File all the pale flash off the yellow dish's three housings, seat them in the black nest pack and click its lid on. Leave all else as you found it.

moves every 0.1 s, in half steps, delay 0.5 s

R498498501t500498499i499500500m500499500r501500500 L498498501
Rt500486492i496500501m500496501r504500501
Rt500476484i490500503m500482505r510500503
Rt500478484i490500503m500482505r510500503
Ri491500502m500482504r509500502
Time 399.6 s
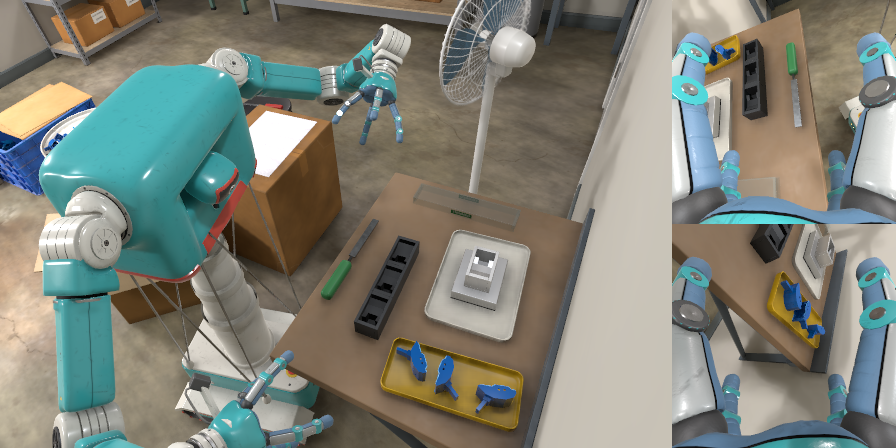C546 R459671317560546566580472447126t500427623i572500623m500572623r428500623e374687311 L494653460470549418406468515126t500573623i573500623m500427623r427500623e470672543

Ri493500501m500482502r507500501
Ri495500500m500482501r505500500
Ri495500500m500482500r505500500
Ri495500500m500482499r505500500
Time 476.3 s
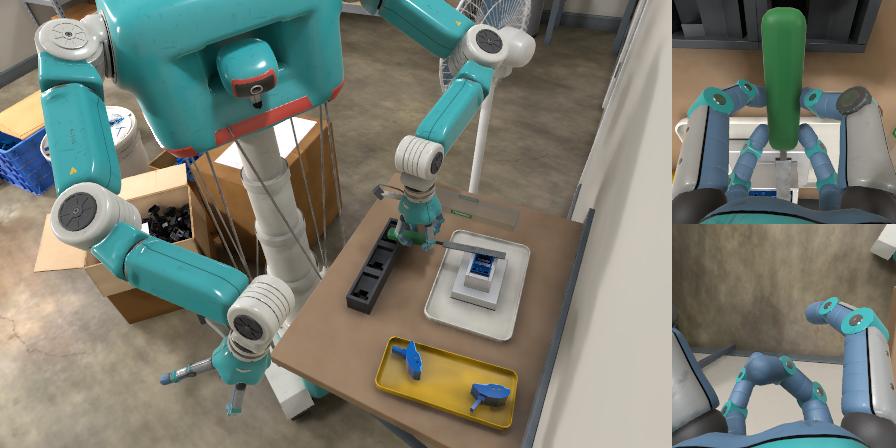C546 R433678327457590492589544515071t500398602i531500624m500483579r468500623e393617364 L520691412503600499465502593033t500523622i524500622m500476622r477500622e553623474

L467500514501500504500t501476487i462498471m503537475r535497476
L486498507t501476487i462498471m503537475r535497476
L497498503501500502500t501476487i462498471m503537475r535497476
Lt501476487i462498471m503537475r535497476
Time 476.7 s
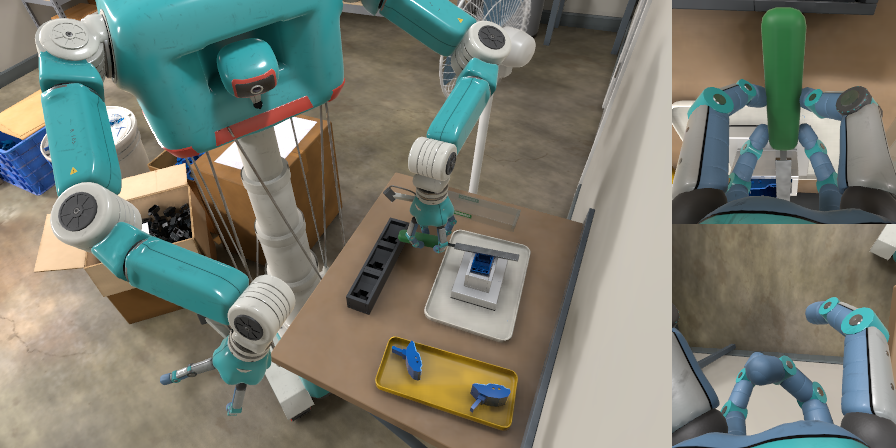C546 R433678327457590492589544515071t500398602i531500624m500483579r468500623e393617364 L523691411503600498465503593033t500523622i524500622m500476622r477500622e553622474

Lt501476487i462498471m503537475r535497476
Lt501476487i462498471m503537475r535497476
Lt501476487i462498471m503537475r535497476
Lt501476487i462498471m503537475r535497476
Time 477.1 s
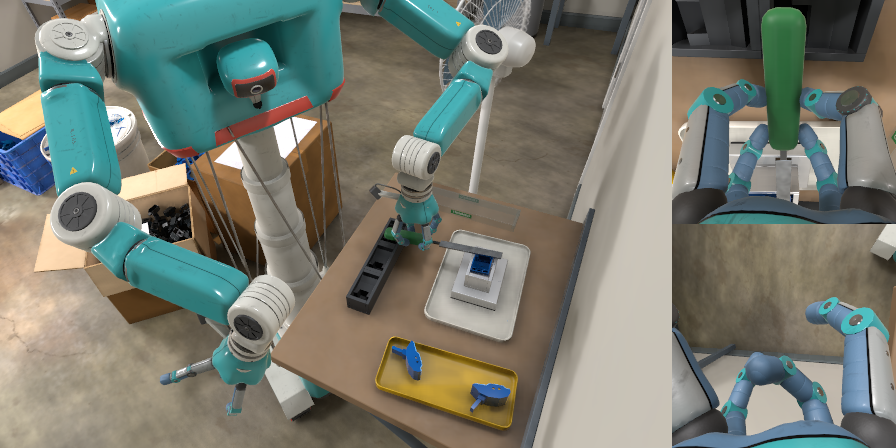C546 R433678327457590492589544515071t500398602i531500624m500483579r468500623e393617364 L517691413502600499464502593033t500523622i524500622m500476622r477500622e552623474

L501500502t501476487i462498471m503537475r535497476
Lt501476487i462498471m503537475r535497476
Lt501476487i462498471m503537475r535497476
L499498503t501476487i461498470m503537475r535497476
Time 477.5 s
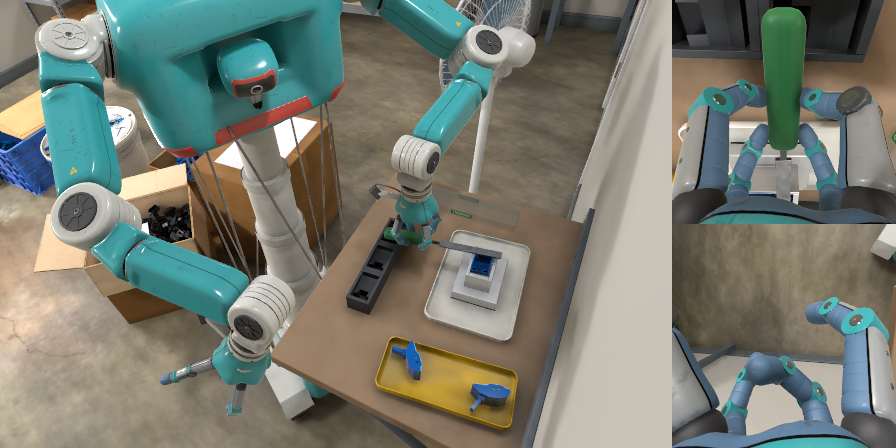C546 R433678327457590492589544515071t500398602i531500624m500483579r468500623e393617364 L517692413503600499465502594033t500523622i524500622m500476622r477500622e552623474

Lt501476487i461498470m503537475r535497476
Lt501476487i462498471m503537475r535497476
Lt501476487i462498471m504537475r535497476
Lt501476487i462498470m504537475r535497476
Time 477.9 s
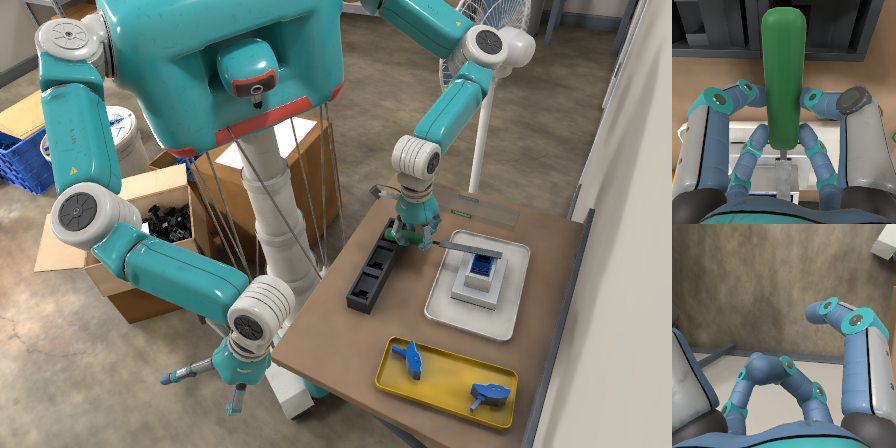C546 R433678327457590492589544515071t500398602i531500624m500483579r468500623e393617364 L518692413503600498465502594033t500523622i524500622m500476622r477500622e552623474

Lt501476487i461498470m504537475r535497476
L505498496t501476487i462498470m504537475r535497476
L518496485t501476487i462498471m504537475r535497476
L529492474500500500500t501476487i462498471m504537475r535497476
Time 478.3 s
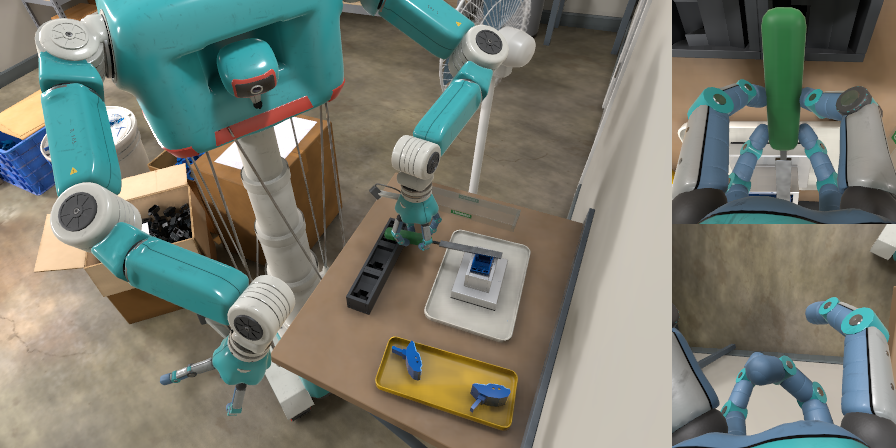C546 R433678327457590492589544515071t500398602i531500624m500483579r468500623e393617364 L518692413503600498465502594033t500523622i524500622m500476622r477500622e552623474

L534492471t501476487i462498471m504537475r535497476
L521492477t501476487i462498471m504537475r535497476
L491492493t501476487i462498471m504537475r535497476
L463494503t501476487i462498471m504537475r535497476
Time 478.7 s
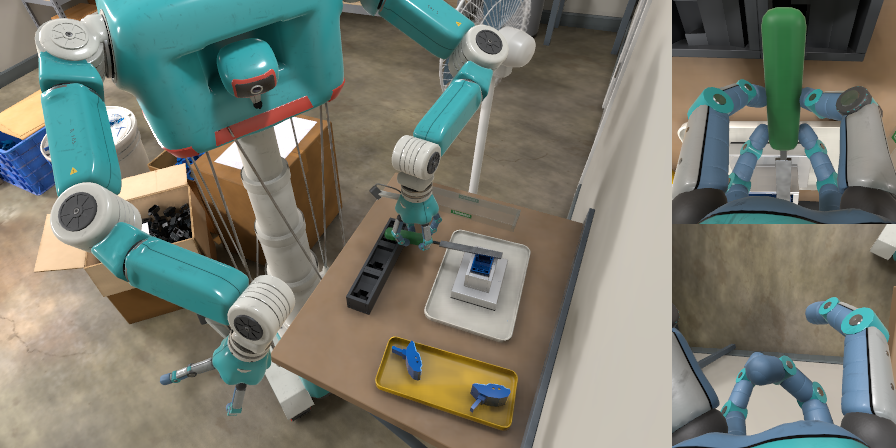C546 R433678327457590492589544515071t500398602i531500624m500483579r468500623e393617364 L518692412503600499465502594033t500523622i524500622m500476622r477500622e552623473

L451496507501502502500t501476487i462498471m504537475r535497476
L463498505t501476487i462498471m504537475r535497476e487514494
L498498494t501476487i462498471m504537475r535497476
L526496484t501476487i462498471m504537475r535497476
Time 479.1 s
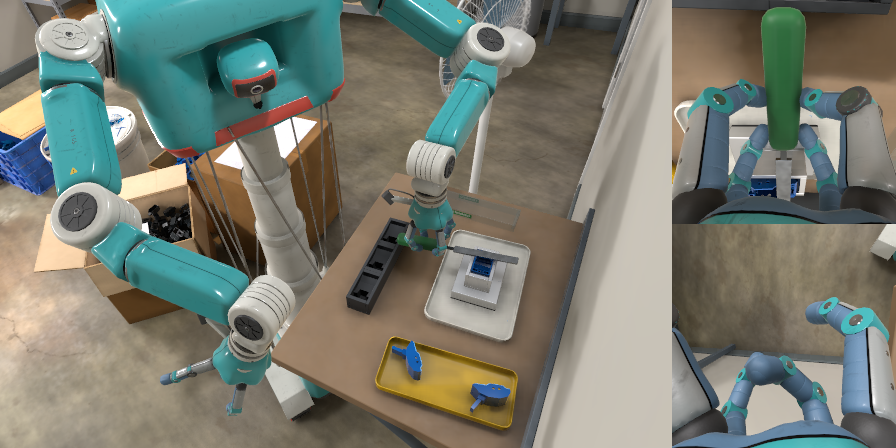C546 R433678327457590492589544515071t500398602i531500624m500483579r468500623e393617364 L524691408503600499464502593033t500523622i524500622m500476622r477500622e552621472

L537496480500500500500t501476487i462498471m504537475r535497476
L526496484t501476487i462498471m504537475r535497476
L496498501t501476487i462498471m504537475r535497476
L473500519t501476487i462498471m504537475r535497476
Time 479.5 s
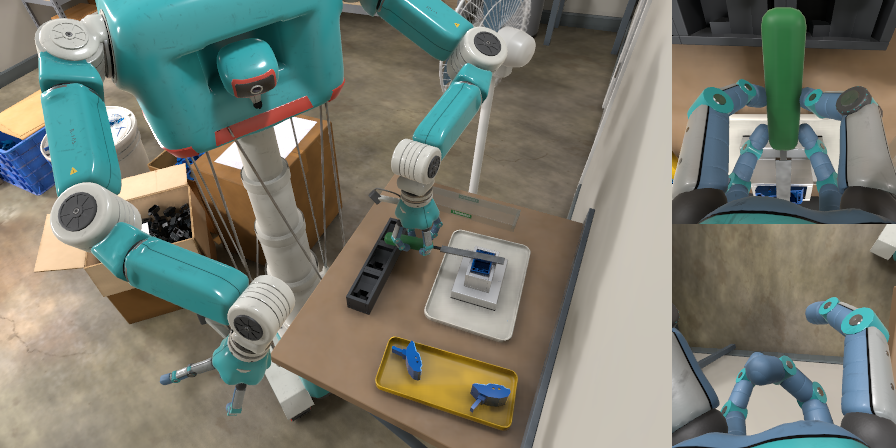C546 R433678326457590492589544515071t500398602i531500624m500483579r468500623e393616364 L517690408503600499465502593033t500523622i524500622m500476622r477500622e550623470

L460502525501500504500t501476487i462498471m504537475r535497476
L477498519502500506500t501476487i462498471m504537475r535497476
L525490499506500511500t501476487i462498471m504537475r535497476
L569486485507500514500t501476487i462498471m504537475r535497476
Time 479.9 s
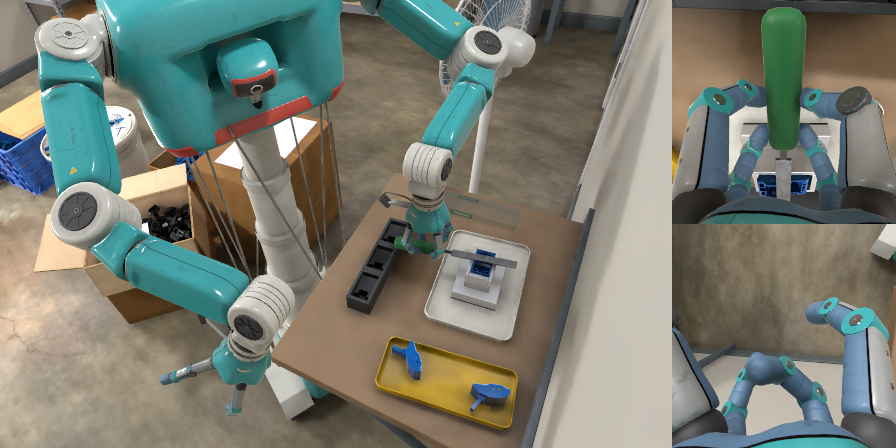C546 R433678327457590492589544515071t500398602i531500624m500483579r468500623e393617364 L523690404504600498464503593033t500523622i524500622m500476622r477500622e551621469

L585488477508500516500t501476487i462498471m504537475r535497476
L572492482506500515500t501476487i462498471m504537475r535497476
L540496492503500509500t501476487i461498469m504537475r535497476
Lt501476487i462498471m504537475r535497476
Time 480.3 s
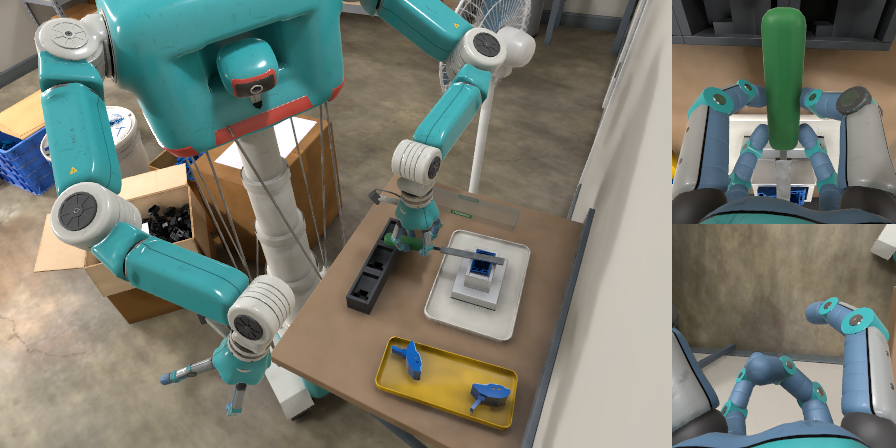C546 R433678327457590492589544515071t500398602i531500624m500483579r468500623e393617364 L517690408502600499464502593033t500523622i524500622m500476622r477500622e550623470

Lt501476487i462498471m504537475r535497476
Lt501476487i462498471m504537475r535497476
Lt501476487i462498471m504537475r535497476
Lt501476487i462498471m504537475r535497476
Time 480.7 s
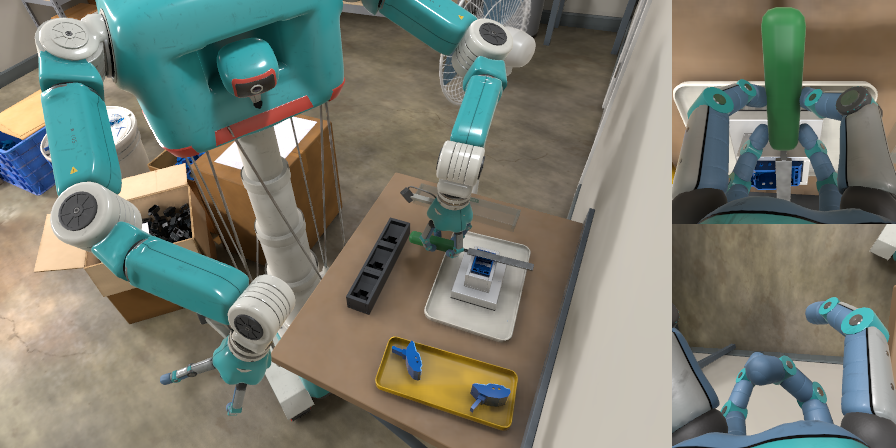C546 R433678327457590492589544515071t500398602i531500624m500483579r468500623e393617364 L533688404492600503464494593033t500523622i524500622m500476622r477500622e553618471

L498498501501502502500t501476487i462498471m504537475r535497476
R492504501501502502500 L498486501t501476487i462498471m504537475r535497476
R481514501499506504500 L496468499t501476487i462498471m504537475r535497476
R475518503499508504500 L483446494500502500500t501476487i462498471m504537475r535497476
